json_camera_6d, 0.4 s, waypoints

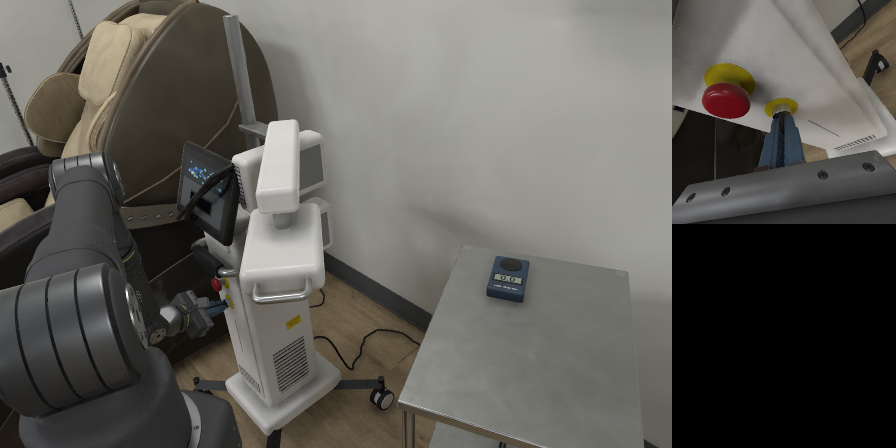R -310 221 1264, 51 -5 86, 60 73 -32, 5. Camera 1323, -8 -86 -50
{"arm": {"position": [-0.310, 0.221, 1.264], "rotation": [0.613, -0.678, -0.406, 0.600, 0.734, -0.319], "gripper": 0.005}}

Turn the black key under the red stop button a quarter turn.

{"arm": {"position": [-0.310, 0.221, 1.264], "rotation": [0.758, -0.462, -0.461, 0.491, 0.869, -0.063], "gripper": 0.000}}
